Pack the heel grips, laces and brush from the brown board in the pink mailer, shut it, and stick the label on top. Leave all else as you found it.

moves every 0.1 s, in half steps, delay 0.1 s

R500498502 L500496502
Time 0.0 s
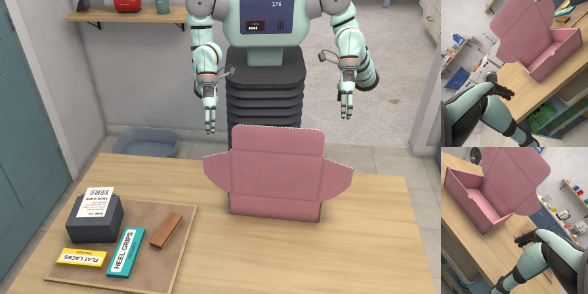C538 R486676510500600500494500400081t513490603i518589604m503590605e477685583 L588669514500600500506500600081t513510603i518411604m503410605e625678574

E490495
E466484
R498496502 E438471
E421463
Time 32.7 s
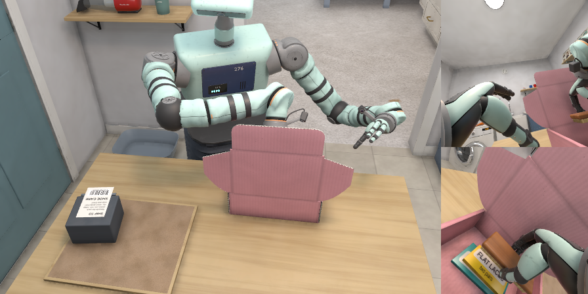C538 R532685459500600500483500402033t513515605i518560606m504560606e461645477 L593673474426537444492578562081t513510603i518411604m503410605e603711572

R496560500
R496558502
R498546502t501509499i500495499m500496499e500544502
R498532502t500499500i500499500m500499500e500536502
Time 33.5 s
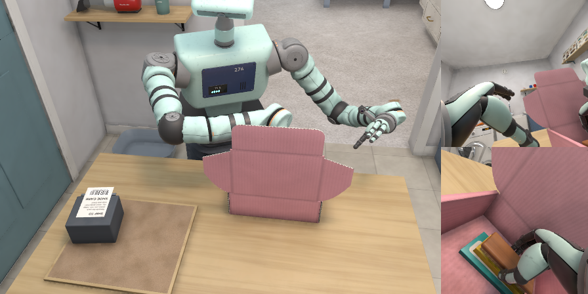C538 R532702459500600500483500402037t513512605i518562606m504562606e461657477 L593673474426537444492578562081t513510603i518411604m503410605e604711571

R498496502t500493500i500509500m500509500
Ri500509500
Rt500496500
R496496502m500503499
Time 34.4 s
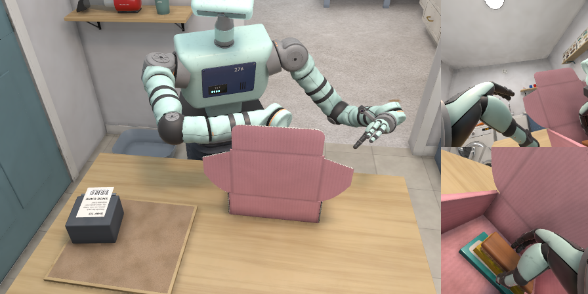C538 R532702459500600500483500402052t513507605i518572606m504572605e461657477 L593673474426537444492578562081t513510603i518411604m503410605e604711571

R498462502e501436512 L497462504498500500500e500458504
R497448504e500426518 L497448506e500444502
R497444506e500430518 L497444504e502442500
R498446502e500438518 L496446502500500498500e502444498
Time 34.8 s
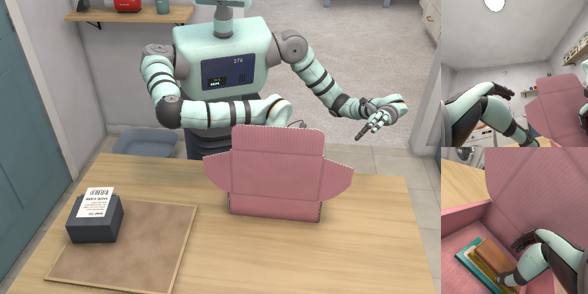C538 R532693459500600499483499402052t513507605i518571606m504572605e461645480 L593664474426536443492579561081t513510603i518411604m503410605e604703573

R498454500e500448518 L498454500e500448498
R498458500e500454516 L498458498e496452499
R498460500e500458516 L498460500e494454499
R496460502e500460516 L498458502e496454499
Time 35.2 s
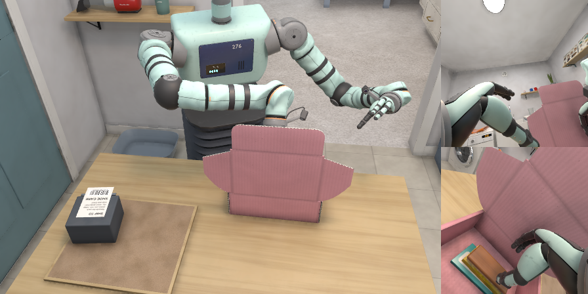C538 R532683459500600500483500402052t513507605i518571606m504572605e461632483 L593654474426536443492579561081t513510603i518411604m503410605e604692573

R496462502e502462516 L498460502e496454499
R498462502e502462516 L498462500e494454499
R498462500e502462516 L498462500502500500500e494454499
R498468500e502466514 L498468500e492456499
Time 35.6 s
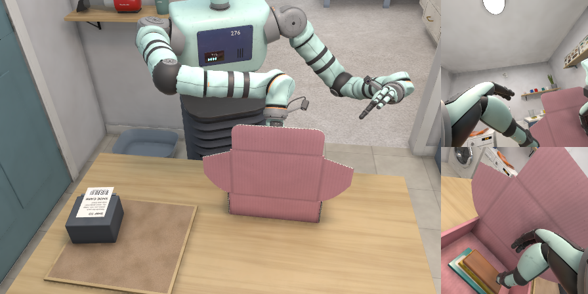C538 R532674459500600500483500402052t513507605i518571606m504572605e461622487 L593646474426536443492579561081t513510603i518411604m503410605e603682573

R498480502e503480512 L498480498e492468499
R498492500e503494506 Le496486499
L498498500
R498498500 L498498500
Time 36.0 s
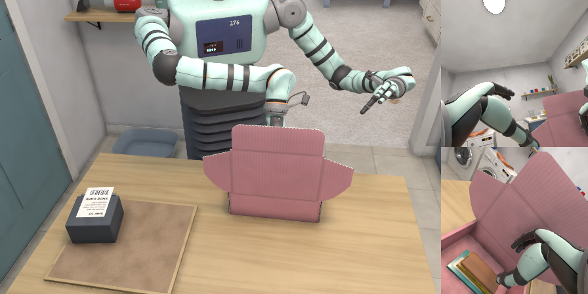C538 R532672459500600500483500402052t513507605i518571606m504572605e462617489 L593643474426537444492579561081t513510603i518411604m503410605e602675574

L498494500500500500500
L496494502
R489490507498498500500 L488492503
R466482514488498499500 L469490496
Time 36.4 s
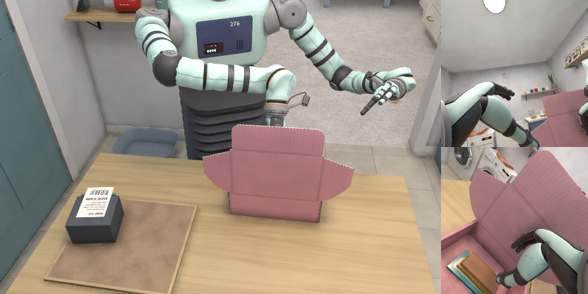C538 R532672459500600500483499401052t513507605i518571606m504572605e462617489 L593643473426537444492578561081t513510603i518411604m503410605e602675574

R446474521478496501500t500495500i500505500m500504501 L448488486500500502500
R436470522470496502500t500489500i500511500m500510501 L433486482500500504500
R434470522466496502500t500489500i500511500m500511500 L427486481499498506500
R436472520464494502500 L427488479499498508500
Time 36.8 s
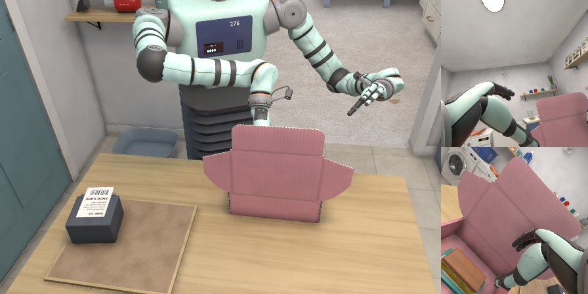C538 R521667462500598481486481403066t513500605i518579606m504579606e452613487 L582641470425535444490578562081t513510603i518411604m503410605e600677572

R436474518464494504500 L427488479499498508500
R435478514464496504500e459490497 L429490479499498508500
R435482512464496502500e435566494 L429490479499500508500
R432482506464496502500e419618500 L427490479499500508500
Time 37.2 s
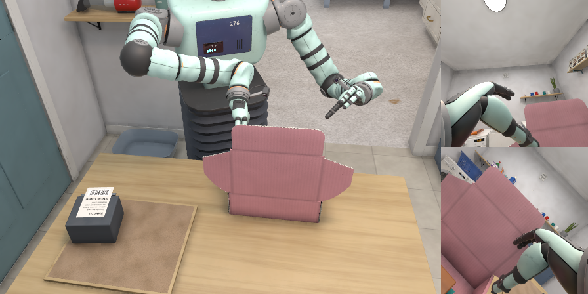C538 R507662465500589455491455411075t513495605i518583606m503584605e443608486 L566640465424530442484578561081t513510603i518411604m503410605e594679568

R429484499464496502500e419600510 L423490479499498508500
R431486494462496503500e425562515 L425488479499498508500
R432486490460496503500e428532517 L427486483499498508500
R436488484462496503500e432510517 L427488483499498508500
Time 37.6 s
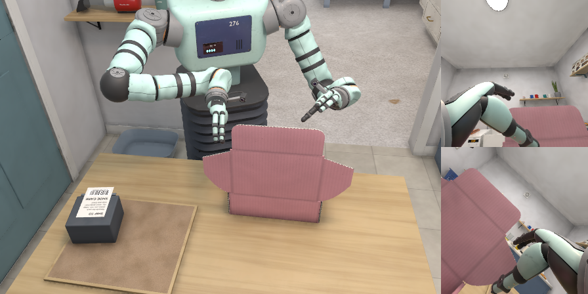C538 R492658464501575433495433426075t513495605i518583606m503584605e425627488 L550638460423525442479577561081t513510603i518411604m503410605e586682562

R439490475462496503500e438496518 L429490481499498508500
R443494465462494503500e444490517 L431494476499498508500
R450494458462494503500e454490516 L432496472499500508500e462498470
R458496451464496502500e466498514 L440504467499500508500e490488469
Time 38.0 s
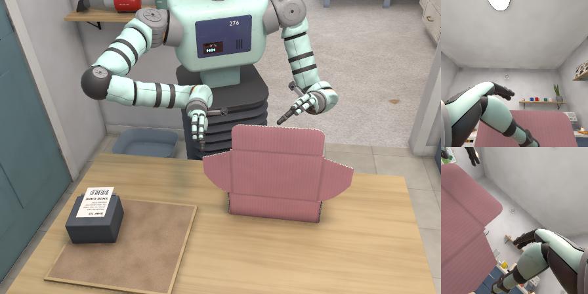C538 R479657456503553415499415447075t513495605i518583606m504584605e411627492 L534636455422519441473576560081t513510603i518411604m503410605e573684556

R465496446466496502500e473504513 L449506466499498506500e500482468
R473498447470494502500e481510510 L464508468e504480471
R480498454476496501500e487512508 L477508475e503482475
R491496477486498500500 L489502489
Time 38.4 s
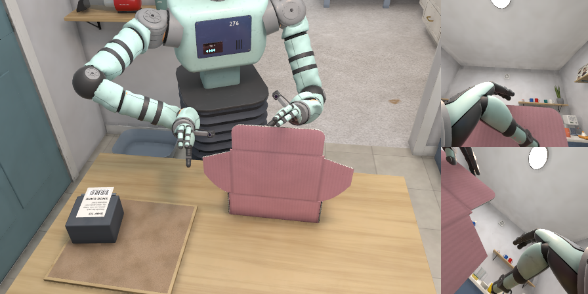C538 R472656444505531405502405469075t513495605i518583606m504584605e405628495 L524638447421516440470575559081t513510603i518411604m503410605e572681550

R498496496 L498498500
R500496504
hold
hold
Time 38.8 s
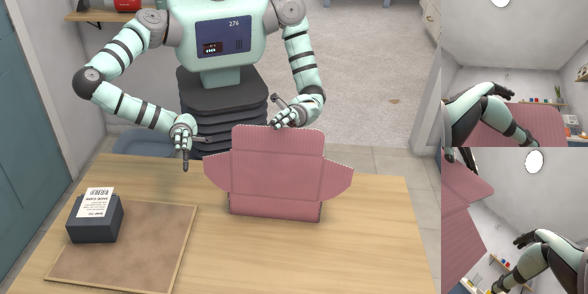C538 R471656442506528404502404473075t513495605i518583606m504584605e404629495 L523639446422516440470575559081t513510603i518411604m503410605e572680548

hold
R502498502 L500494502
R504498503 L500494504
R502496504
hold
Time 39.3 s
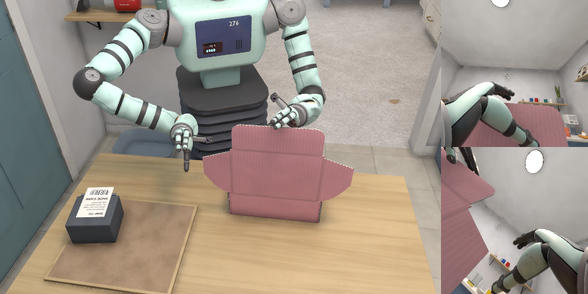C538 R472656442506528404502404472075t513495605i518583606m504584605e404629495 L523639446422516440470575559081t513510603i518411604m503410605e572680548

hold
L500504504
L501512508
L502514514
L504508520
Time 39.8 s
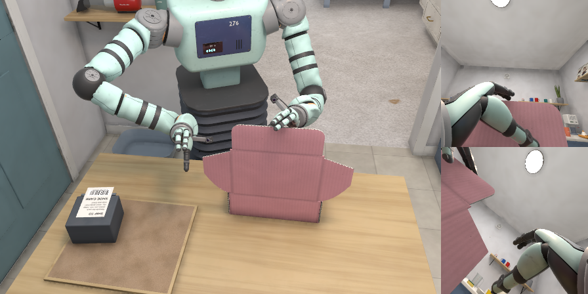C538 R471656442506528404502404472075t513495605i518583606m504584605e404629495 L523640446422516440470575559081t513510603i518411604m503410605e573680549

L505506524
L503506524
L503508528
L504510530
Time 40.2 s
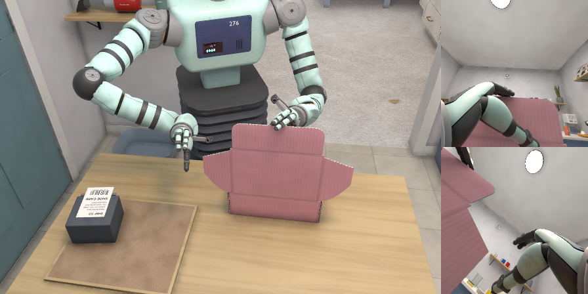C538 R471656442506528404502404472075t513495605i518583606m504584605e404629495 L524643450422516440470575559081t513510603i518411604m504409605e574682553

L503512526m499503501
L505514524m498505501
L505518524m497507502
R502498500 L505522524
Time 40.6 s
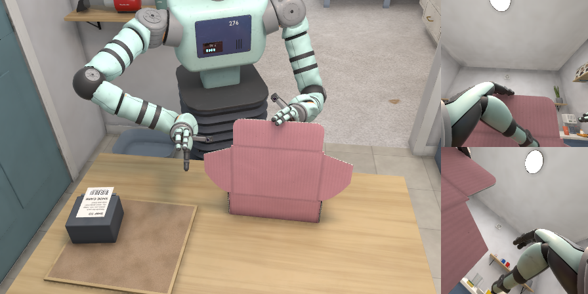C538 R471656442506528404502404473075t513495605i518583606m504584605e404629495 L525645456422516440470576558081t513510603i519409604m506405604e575684559

L507530527i498504501m496510503
L508540531i497505502m496513503
L508548529i496507503m494516504
L507552523i495508503m493517504
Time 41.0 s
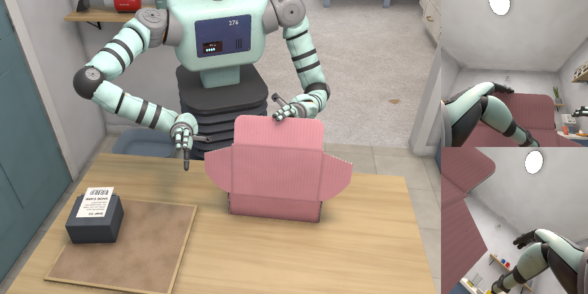C538 R471656442506527404501404473075t513495605i518583606m504584605e405629495 L526649463422515439471577557081t513510603i521406602m509402603e581685565

L504550516i496506502m495514503
L501548512m495510501
L501546506
L500544498i502498499m496506500
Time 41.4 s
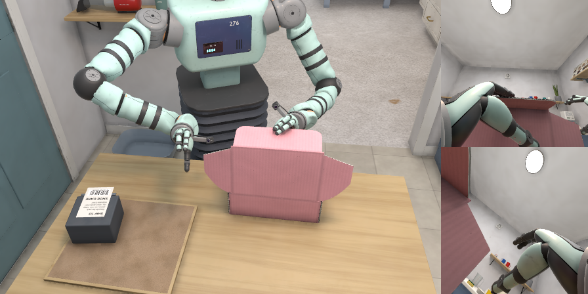C538 R472656442506528404502404472075t513495605i518583606m504584605e404629495 L527659467422516440470575558081t513510603i516414605m503414606e591681568

L499542492i502496499m498504500
L499532490i502496499m498503500
L500498496m499502500
L501460506
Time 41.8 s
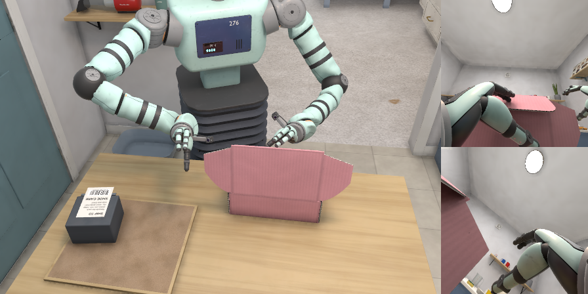C538 R472656442506528404502404472075t513495605i518583606m504584605e404629495 L527668466422515440470575558081t513510603i517413605m502414606e595678565

L499434512m499501501
L502424518500500500500m500500501
L519428526495496493500m500499500
L544440529490492485500t500495501i500503501m502502499e452532532
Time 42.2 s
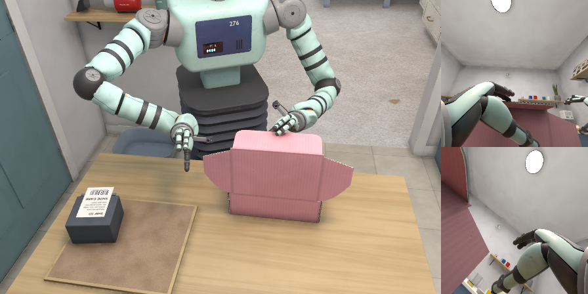C538 R472656442506528404502404472075t513495605i518583606m504584605e404629495 L527656468422516440470575559081t513511603i518411604m501415606e587684570

L568458512490488481500i500505501m502502499e524492513
L583474490490488481500e602444493
L586490465487490479500t500495501m501500500e654390471
L584502447487488479500t500499500e639366455
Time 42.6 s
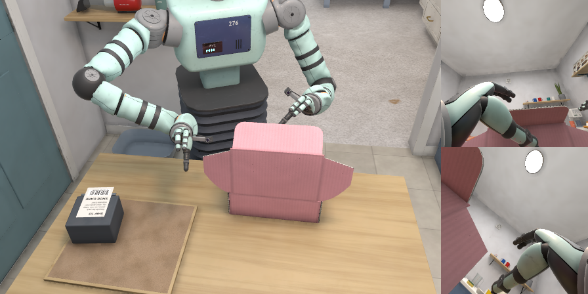C538 R471656442506528404501404472075t513495605i518583606m504584605e404629495 L541647469429522433477583552077t513506604i517416605m503417605e591683574

L581508438487486479500
L574510432489486477500
L568510431489488477500
L568510431489488477500
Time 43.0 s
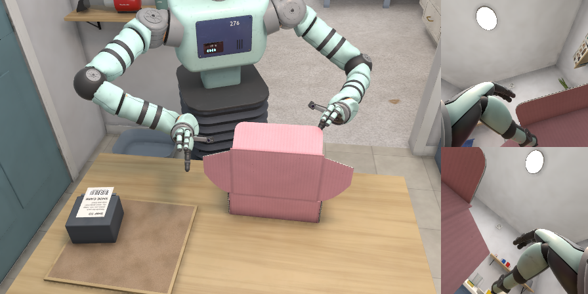C538 R472656442506528404502404472075t513495605i518583606m504584605e404629495 L559649455439526425487590542076t513505604i517416605m503416606e613658564

L570512431489486477500
L570512429489486477500
R510498501 L559514424489486477500
R518496500e512512497 L543514422489486479500
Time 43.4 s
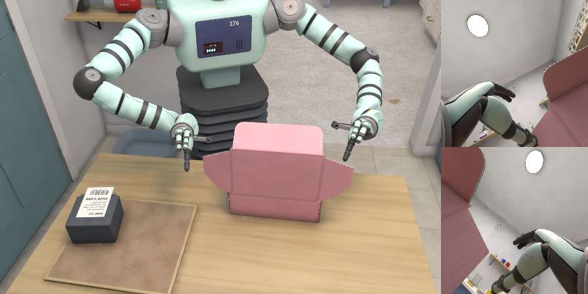C538 R472656442505528404502404472075t513495605i518583606m504584605e404629495 L575652439451528417499595532076t513505604i517416605m503416606e612649552

R520496498e512516497 L504510437492488483500
R518498498e514514496 L470506455494490487500
R510496501e510508497 L471504477
Re504502500 L485498496500498498500
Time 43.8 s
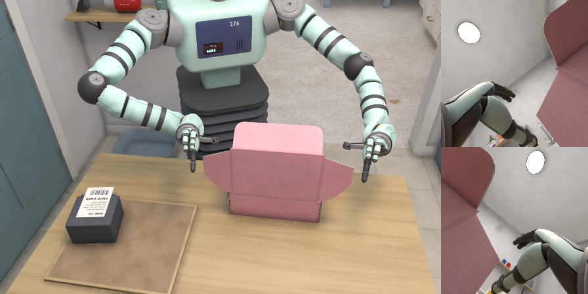C538 R476656441505528404502404472075t513495605i518583606m504584605e407632494 L578655424461527412510596525076t513505604i517416605m503416606e602648539

hold
hold
hold
R500498502
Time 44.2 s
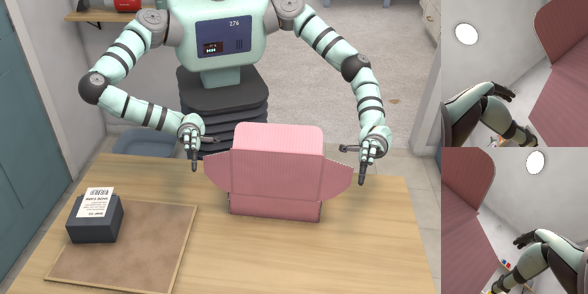C538 R477656441505528404502404472075t513495605i518583606m504584605e407633494 L577655424462527412511596525076t513505604i517416605m503416606e601648538

R498498502
R498498502
R498498502 L498496502
hold
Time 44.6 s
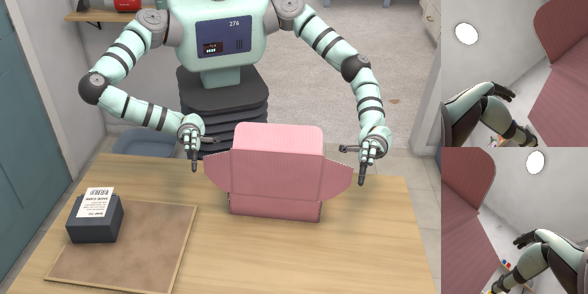C538 R477656441506528404502404472075t513495605i518583606m504584605e407633494 L577656423462528412510596525076t513505604i517416605m503416606e601648538

hold
R508498501 L489498505
R518498500 L479496507
R519496504e512516499 L481496510
R515496508e506520503 L486496514
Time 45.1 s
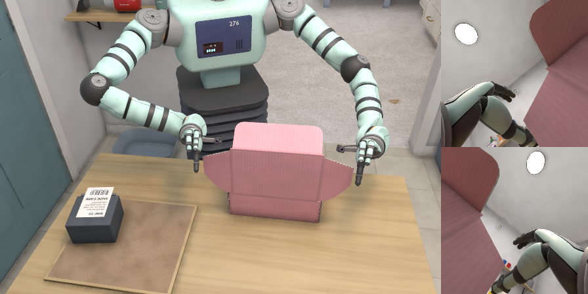C538 R479656441506528404502404472075t513495605i518583606m504584605e409634494 L574656424462528412510596526076t513505604i517416605m503416606e601649538

R512498519 L491496523
R512496529 L494496533
R517496536500496498500 L493498541500504502500
R523496541500492496500t503499500 L488496546500508504500
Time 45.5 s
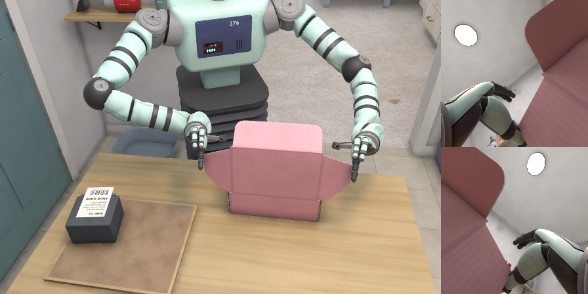C538 R481656444505528404502404472075t510496605i518583606m504584605e409638495 L573656428462528412511596526076t510505604i517416605m503416606e604651543

R531496538501488492500t506500500 L479496545503512506500t506500501
R536498532503484490500t510500501 L473498542505516509500t510499502
R539500523507482491500t510500501e514512498 L468500536509518507500t510499502
R540500515511482493500t508500500e512504497 L463500529515520504500t508499501
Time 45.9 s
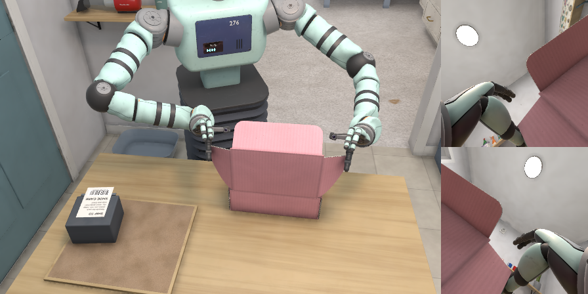C538 R488656452516529406501404471076t510495604i518583606m504584605e411640495 L570655438454528416510596527077t510506604i517416605m503416606e609651549

R537498506517480494500e509482491 L462498519520522500500
R534496500524476495500e502462488 L465494510522524497500
R528496497526476497500t501500500e496452486 L468494506525524493500t502499500
R523496493528478499500 L470496502527524491500t502499500
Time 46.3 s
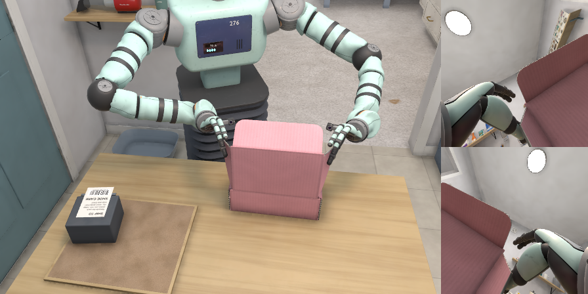C538 R497657454532540414502409459076t515495604i518583606m504584605e412636493 L562656442441539429515591538077t515506605i517416605m503416606e613643548

R523498491531480502500t502501500 L472498499529522488500
R521498489531482504500 L473498497529518486500t503498500
R519500488531484502500e499448494 L475498497529514486500
R515500488529488503500t504501501 L479498497525512487500t503497500
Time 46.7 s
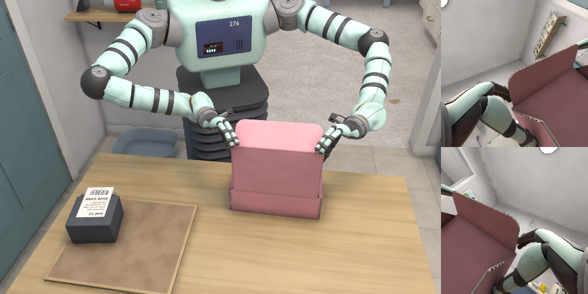C538 R502658452543558431511420441077t512494604i518583606m504584605e411626491 L556657442435557449530580552078t513506604i517416605m503416606e612628541

R507498495516494502500t504502501 L488496498515506492500
L494496501
Lt504496501
hold
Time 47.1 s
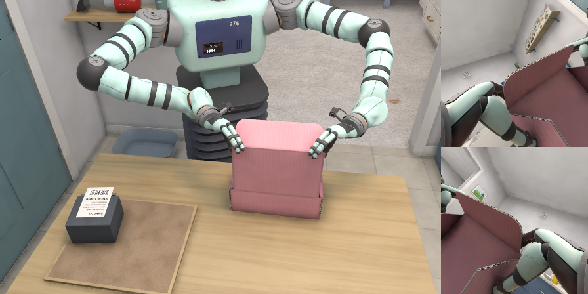C538 R504658450546567442516429431077t512494604i518583606m504584605e411619491 L553658442437567460538571559078t512506604i517416605m503416606e610620537

R500498504502500500500t505503501 L499496504500500500500
R506502513510498501500 L498502514507502495500
R511508525517498504500 L497508525515506488500t504496501
R513510525519496508500 L495510525516506486500
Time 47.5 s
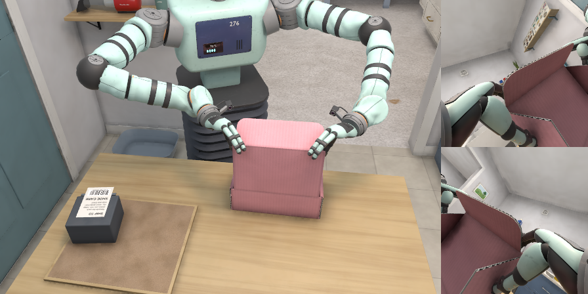C538 R505659452546570446518433428076t513495604i518583606m504584605e411619491 L554659444439570464541567562076t513505604i517416605m503416606e610618537

R513512521515496510500 L495510523512504486500t504497501
R511512523503498506500e517500494 L495510527501502492500
R510512531492500503500 L498512532492502499500t502499501
R511514539486500504500t502500500 L503514540486502504500t501500501
